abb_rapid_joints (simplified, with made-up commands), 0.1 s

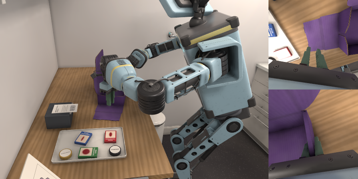R joints 83 34 -76 109 33 -82 71, 546 -127 820, 53 1 -85, 3 -100 0, 10. L joints 99 43 -74 102 79 -96 33, 509 217 897, 1 -1 -100, -40 -92 0, 18. Torso joints 411. Base. Camera 334 1067 1409, 6 -89 -45, -100 -9 4
T_ROB_R: MoveAbsJ [83.4,33.7,-76.3,108.9,32.7,-82.1,70.9], v10, fine, tool0;
T_ROB_R: g_MoveTo 10.1;
T_ROB_L: MoveAbsJ [99.4,42.8,-74.2,101.6,78.8,-96.2,33.1], v10, fine, tool0;
T_ROB_L: g_MoveTo 18.5;
Set_torso [411.4];
Set_base [0.0,0.0,0.0];

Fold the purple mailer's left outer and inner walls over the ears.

T_ROB_R: MoveAbsJ [82.0,33.8,-77.5,107.8,29.4,-79.8,71.6], v150, fine, tool0;
T_ROB_R: g_MoveTo 9.9;
T_ROB_L: MoveAbsJ [98.2,44.1,-73.5,100.2,78.1,-95.8,39.4], v150, fine, tool0;
T_ROB_L: g_MoveTo 12.5;
